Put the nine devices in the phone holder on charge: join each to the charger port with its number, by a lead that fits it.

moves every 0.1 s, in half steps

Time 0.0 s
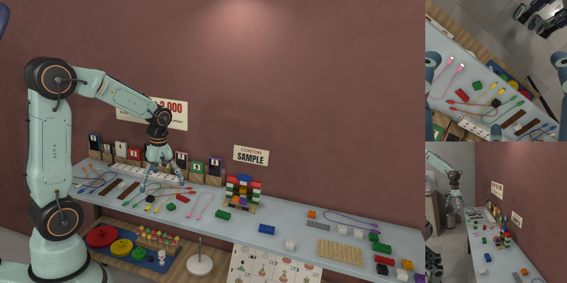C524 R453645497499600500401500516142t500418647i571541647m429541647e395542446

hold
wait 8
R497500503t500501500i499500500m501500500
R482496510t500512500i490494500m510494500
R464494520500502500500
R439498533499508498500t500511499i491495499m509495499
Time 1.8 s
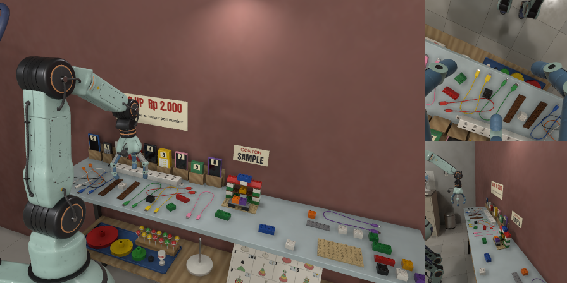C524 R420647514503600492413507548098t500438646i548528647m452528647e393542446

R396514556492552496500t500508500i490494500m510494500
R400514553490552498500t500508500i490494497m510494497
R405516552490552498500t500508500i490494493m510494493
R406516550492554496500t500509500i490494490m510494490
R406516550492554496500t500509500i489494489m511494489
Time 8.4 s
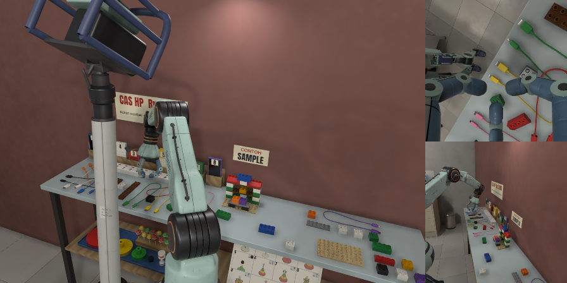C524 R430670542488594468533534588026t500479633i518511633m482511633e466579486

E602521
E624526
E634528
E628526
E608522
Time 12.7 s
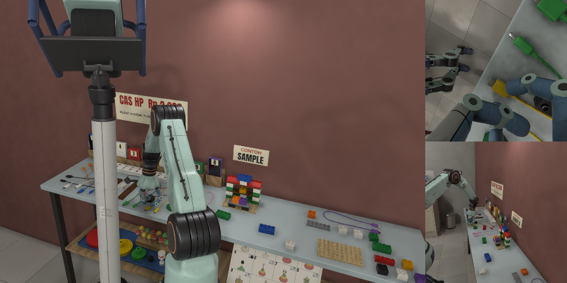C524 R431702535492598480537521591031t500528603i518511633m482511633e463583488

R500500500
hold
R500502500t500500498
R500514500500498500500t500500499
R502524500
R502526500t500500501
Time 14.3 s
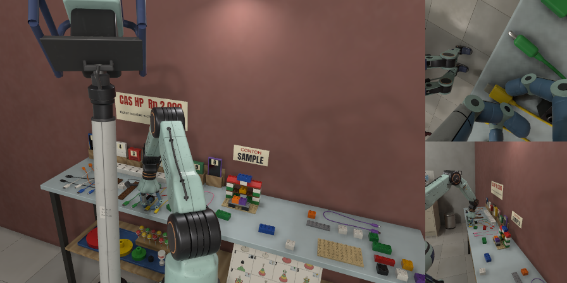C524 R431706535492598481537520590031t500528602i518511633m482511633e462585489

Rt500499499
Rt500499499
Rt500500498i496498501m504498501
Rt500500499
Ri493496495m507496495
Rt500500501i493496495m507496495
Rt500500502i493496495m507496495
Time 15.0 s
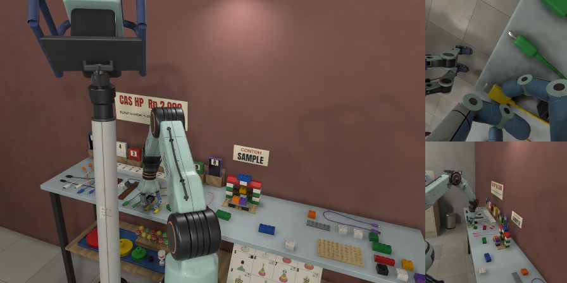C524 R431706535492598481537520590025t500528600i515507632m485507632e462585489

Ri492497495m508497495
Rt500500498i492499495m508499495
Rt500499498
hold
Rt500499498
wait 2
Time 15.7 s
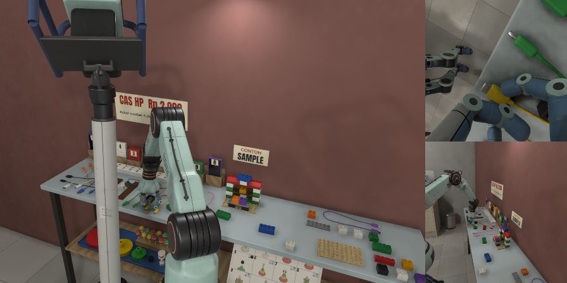C524 R431706535492598481537520590024t500527598i515506631m485506631e462585489

R500500500490500506500
R500498500479500510500
R500500500475500509500
R500500500477500509500
R500500500486500507500
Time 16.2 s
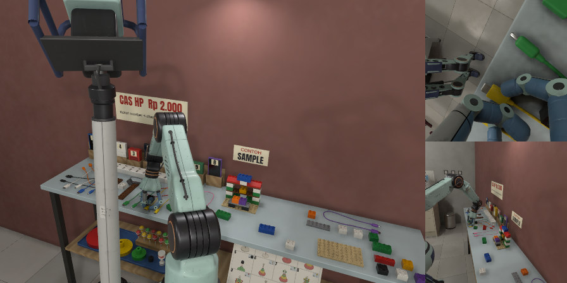C524 R431706534486593466536537586024t500526597i515506631m485506631e464591493

hold
hold
hold
R500500500
hold
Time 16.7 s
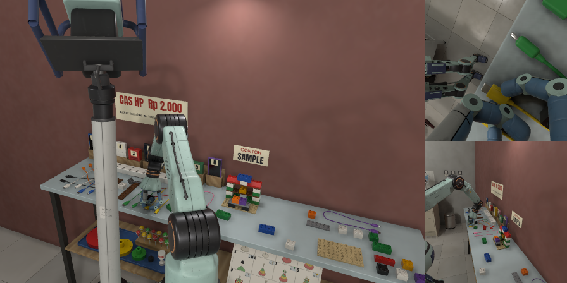C524 R431706534485592464535539585024t500527597i515506631m485506631e464592494

hold
hold
R500502500
R500504500
R500504500
hold
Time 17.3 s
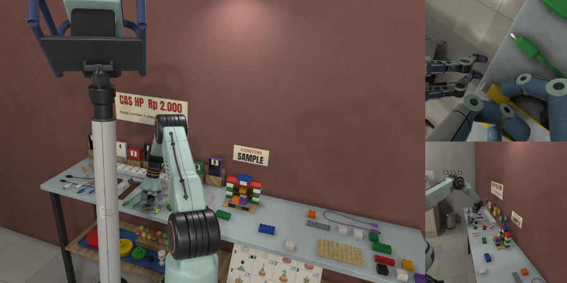C524 R431706534485592464535539585024t500526597i515506631m485506631e464593494

hold
hold
R500486500
R501468502502500499500
R504448511509500496500
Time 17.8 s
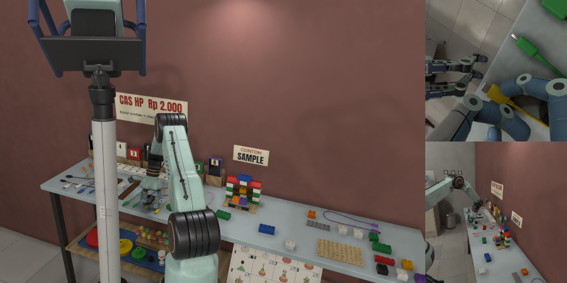C524 R431703535485592465535538585024t500527597i515506631m485506631e464591493

R507436522520502494500
R512432538535502490500
R515436549546502486500
R516448555551502483500
R517460559551502483500
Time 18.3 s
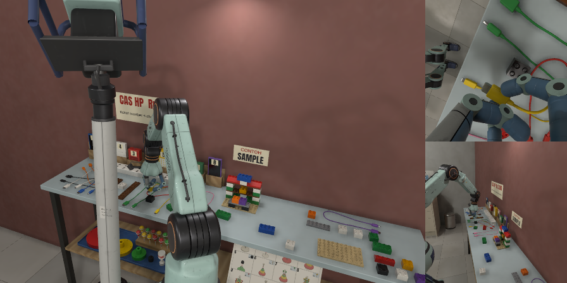C524 R434687546495600497539504592024t500526597i515506631m485506631e466574482

R519470560551504483500
R519476560553504484500
R517482559551502483500
R517486559549502485500
R516490555546502486500
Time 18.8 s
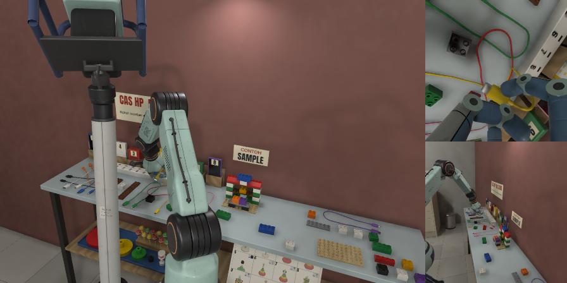C524 R440681563509590542538458582024t500527597i515506631m485506631e465569477

R516494555542502487500
R517496557540502487500
R520498564542502487500
R522502571542502487500
R523504575540502489500
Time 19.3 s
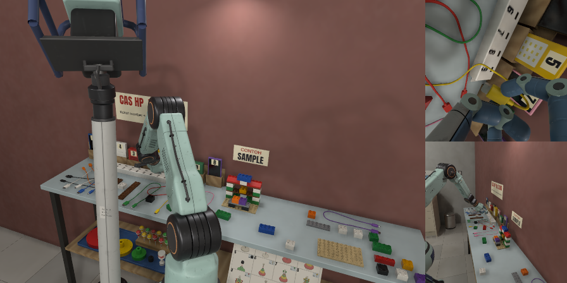C524 R445679580519568571533428561024t500527597i515506631m485506631e462575482

R521508567529500492500
R518510547515500495500
R512508527
hold
hold
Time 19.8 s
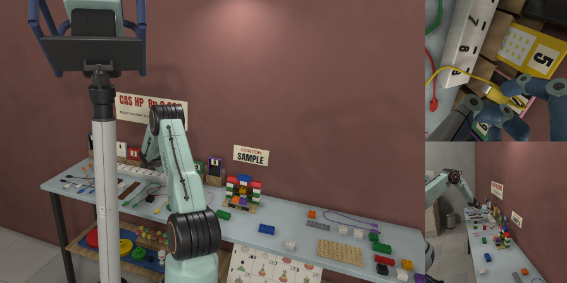C524 R449681592521557579530419550024t500527597i515506631m485506631e462582487

hold
R498514516502500499500
R495528532507500497500
R492538541510498494500
R492542543512498493500
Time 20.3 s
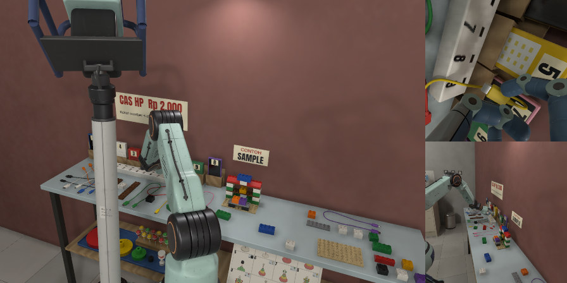C524 R448686597522553582528416547024t500527597i515506631m485506631e460590491

R495540532510498494500
R497532520507498496500
R500516510
hold
hold
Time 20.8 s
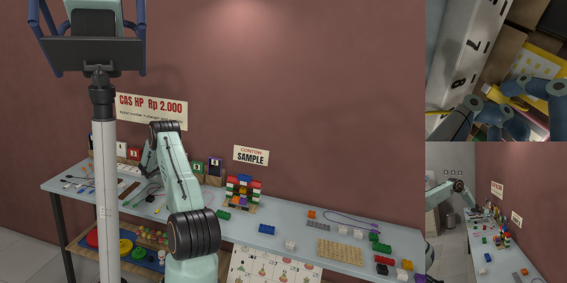C524 R447693603523548584524413543024t500527597i515506631m485506631e458599495

hold
R499504498513502497500
R497506495524504495500
R494508492528504494500
R496510493528504494500
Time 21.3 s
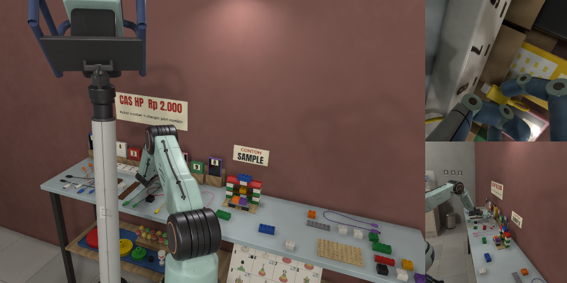C524 R446693602527533591522407528024t500527597i515506631m485506631e456603496

R497512495517504496500
R498512500
R500512500
R500512500
R502512499t500499499
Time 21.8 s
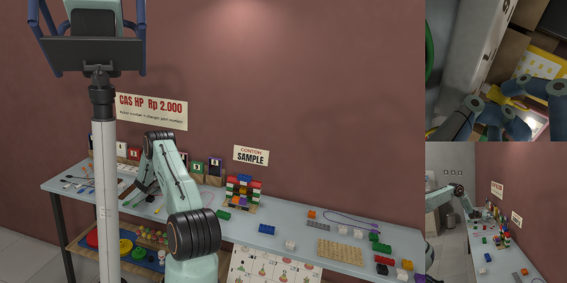C524 R446695601528528592522405522024t500528596i515506631m485506631e454609497

R504514499t500497502
R504514501t500496503
R503514503498500500500t500496503
R503512505489500504500t500496503
R501510504477500509500t500497504
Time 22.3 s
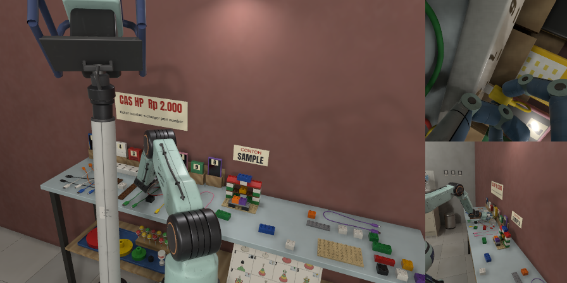C524 R446697601528535590524407528023t500524595i516508631m485508631e454608497

R501508502473500510500
R502506500471500510500t500504503
R502502499469500511500t500506501
R501500496473500512500
R499500498484498508500t500501498
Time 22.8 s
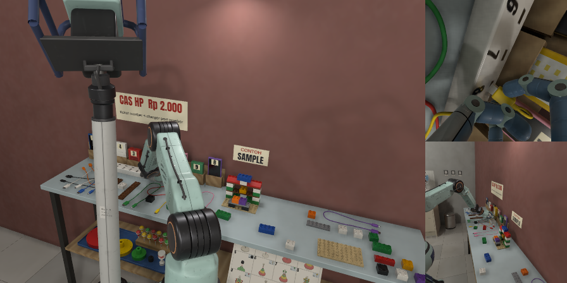C524 R446698600523558578532420550026t500529599i516508631m485508631e458600496

Rt500499499
R498500500498500500500
hold
R500500500
hold
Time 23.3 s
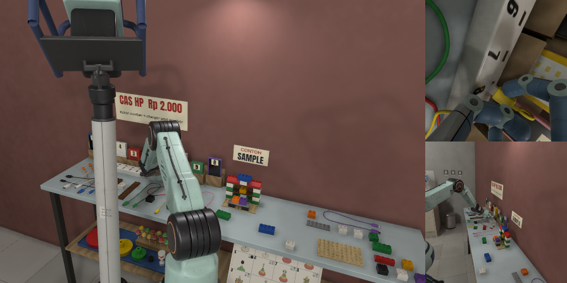C524 R446698600523559577532420551025t500528598i516508631m485507631e458599495

hold
R500494500
R500486500
R500480500
R500480500
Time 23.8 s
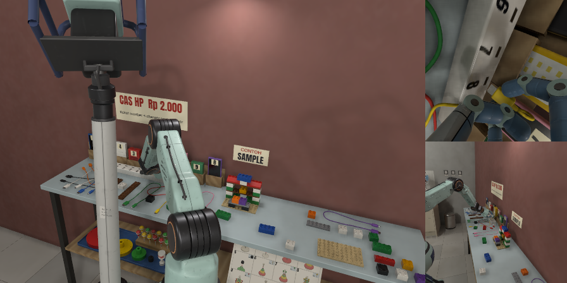C524 R446695600523559577532420551025t500527598i516507631m485507631e459597495

R500488500
hold
hold
R500506502512498494500
R499514506521494490500
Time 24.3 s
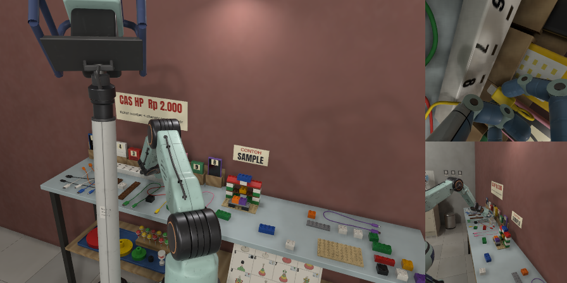C524 R446695600523554581530417547025t500528598i516507631m485507631e458597495

R497518503516494493500
R498514501
R500512500
R500512500
R502510499
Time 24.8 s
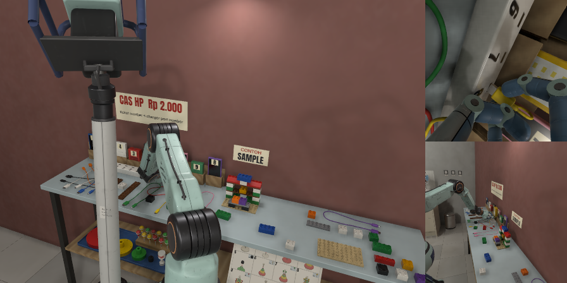C524 R446698601522550584527414544025t500527598i516507631m485507631e457601496

R504508499
R502506499
R500508500498500500500
R499506498487500503500
R499502496475500509500
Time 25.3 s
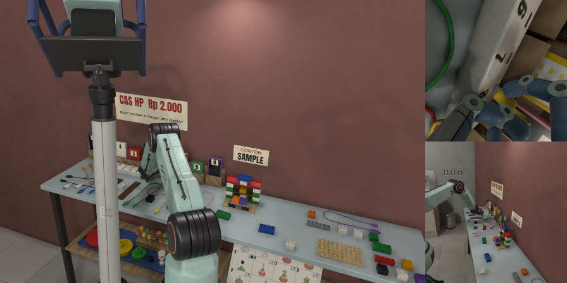C524 R446699600522555580529418549025t500528598i515509631m485507631e458601496

R499500496471500512500
R499500496471500512500
R499498498480500508500
hold
hold
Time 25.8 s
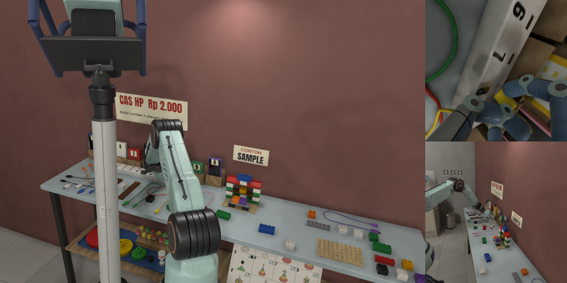C524 R446699599518569570534429562025t500527598i516509631m485507631e461598496

hold
R500500498495500503500t500478522i503502501m497504502
R500500498491500504500t500455534i503502502m496505503
R500500500489500504500t500458529i504502502m495505503
R500496502489500504500t500470516i502501501m496504502
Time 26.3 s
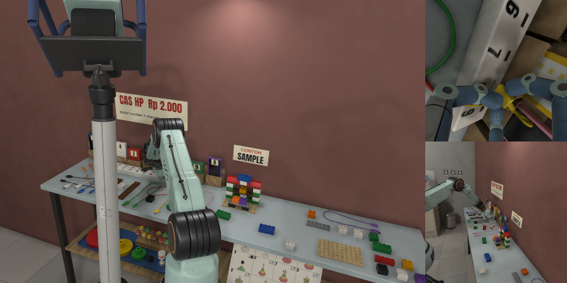C524 R446697599516574565536434566014t500497624i519511633m481511633e462597496

R500500502487498501500t500473512m499501500
R499492504487498495500t500472511m500499499
R499482506487498493500t500472510
R500476510490500491500t500481505
R501476513488500491500
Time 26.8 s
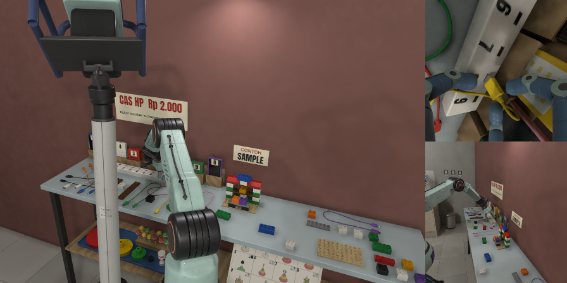C524 R446693600518581556532441574037t500465636i519511633m481511633e462597496

R500480510487498493500t500508499
R497490505491498496500t500514497
hold
R500500500t500507498
Rt500503499
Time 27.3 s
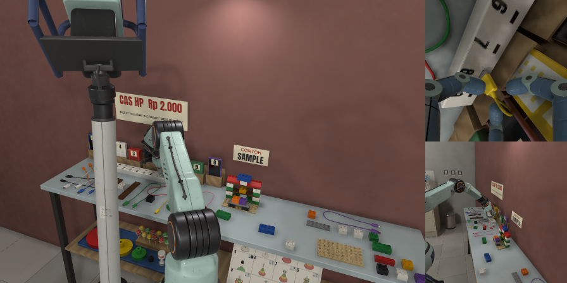C524 R446691601520583552530444578028t500477633i519511633m481511633e461599496

hold
hold
R507500504t500510500i495497500m509495500
R513500507
Rt500504500m505498500
Rt500501500i495497500m504498500
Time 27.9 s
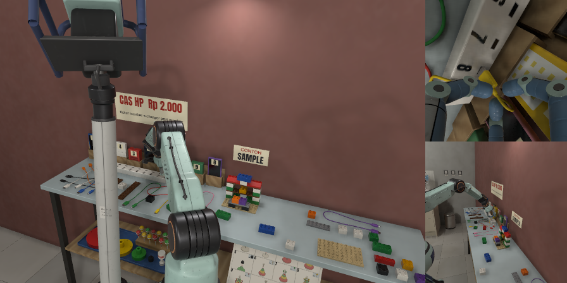C524 R447691602520583552530444578014t500487633i515508633m488507633e462599497

R497502497i497499499m501500499
R493506494t500503498i495498497m505497497
R492506492t500509494i490495492m511493492
R492508492t500512492i486492489m515491488
R493508494t500500501i500500501m500500501
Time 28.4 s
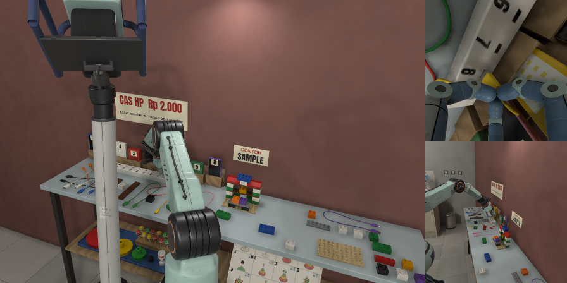C524 R446692601520583552530444577002t500492629i510504630m492504630e461599496

R497514497t500500501i496499499m504499498
R498518500t500501500i494497497m506497497
R500518500t500497502i500501502m498501502
R500520500t500496504i500501503
R500524500t500495504m497502503
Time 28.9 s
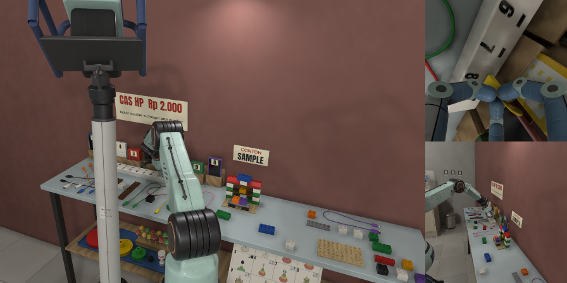C524 R445694600520583552530444577005t500490631i509506631m492506631e461600497

R503518503i501500503m497501503
R505518503t500499500
Rt500501500m497499504
R502518500t500501499i503499504
hold
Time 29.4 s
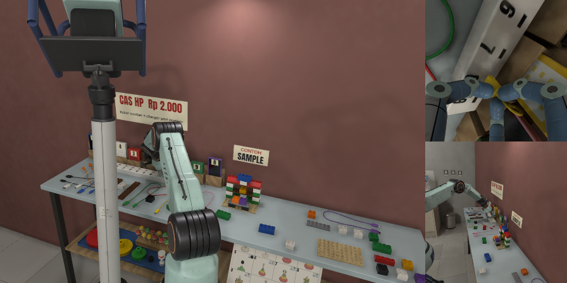C524 R446694601520583553530444577007t500488633i509507631m491507631e461600497

Rm497499504
Ri504498504
Rm496498504
R501518502t500494500i510501504m490502504
R501510502t500490500i515504504m485504504
R502498500i517505504m483505504
R500484498i510504501m491504501
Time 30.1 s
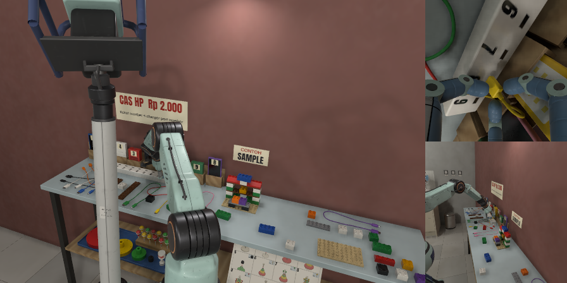C524 R446695601520583552530444578027t500480632i520509635m480509635e461600497

R496474489i500502498m501501498
R489476475i496500497m505500497
R485482466i496499498
R489490475i497499499
R498496491
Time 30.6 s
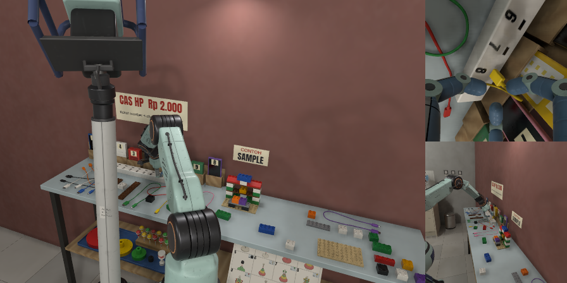C524 R443689595520583552530444577028t500478632i519511633m481511633e460593493

hold
hold
R503494480498492500500
R505486462497480497500
R516482459495466495500
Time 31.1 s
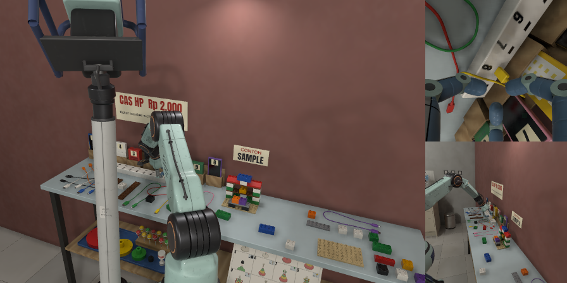C524 R444687591517583552524445580027t500478632i518510633m481511633e462587491

R527486463493456494500
R534490471491452494500
R532492477490450491500
R527494482492454492500
R526494484491458494500
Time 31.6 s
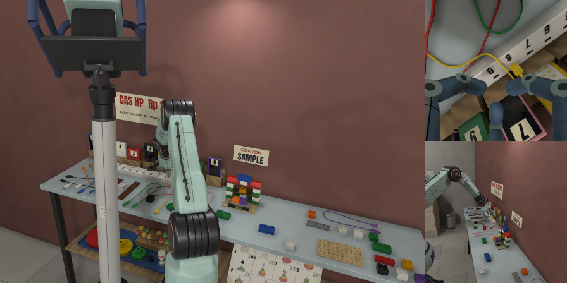C524 R451685583500586550484450585027t500478632i518510633m481511633e472577486

R524496487491460494500
R521498489493460494500
R523498489493460494500
R525498489493458494500
R527498488491452494500
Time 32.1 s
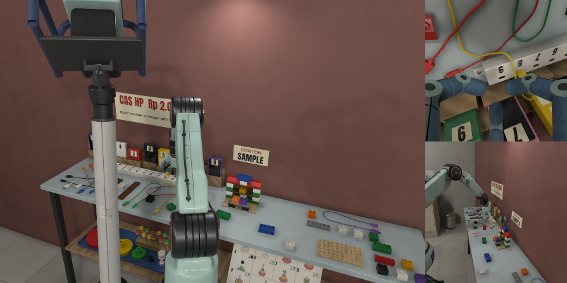C524 R457684580488590542451457576027t500478632i518510633m481511633e479574485

R527498488491450494500
R529498490491448494500
R531500491492446492500
R531500491492448492500
R531502491490448491500
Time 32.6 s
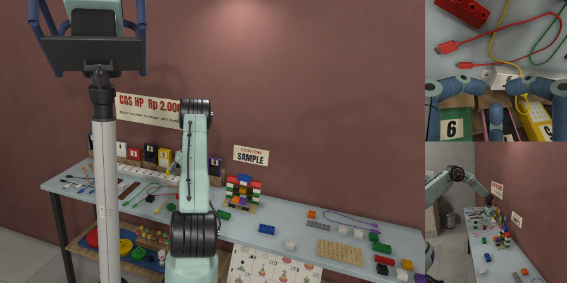C524 R465683576477594526419467548027t500478632i518510633m481511633e485577487

R531504489490448491500
R533504491492450492500
R533506491492448492500
R535510490492448492500
R538516488492450492500
